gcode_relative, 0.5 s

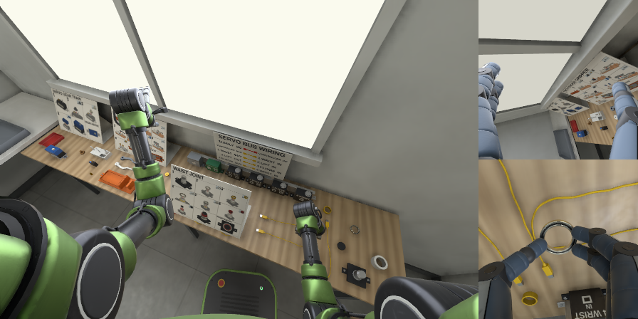R 373 -284 817, 1 2 -100, 33 94 2, 28, tips 0 -22 145, 12 24 146, -12 23 146. L 694 445 1250, 86 31 -41, -38 -14 -91, 126, tips 0 75 145, 12 -74 147, -12 -74 147. Base. Camera 106 9 1747, 59 6 -81, 11 -99 0

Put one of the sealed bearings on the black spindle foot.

T1 G91 G1 X-58.1 Y-99.2 Z8.3 A0.0 B0.0 C0.0 S13.1
T2 G91 G1 X-0.1 Y-0.3 Z0.1
